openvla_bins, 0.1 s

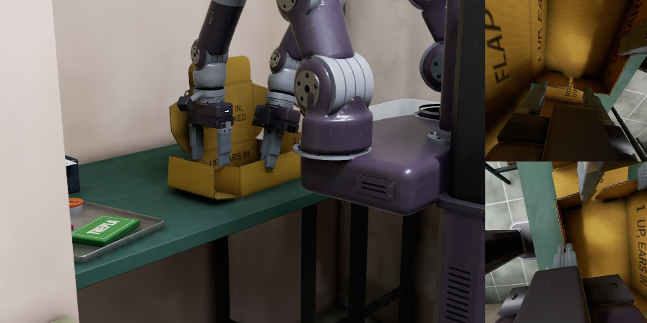R 56 1 1487, -19 98 2, -73 -16 66, 3. L -70 -11 1472, 0 96 27, 73 19 -66, 71. Base. Camera 443, -1 -97 -26

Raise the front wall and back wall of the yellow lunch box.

128 128 128 128 128 128 9 129 130 128 128 128 127 132 128 128 128
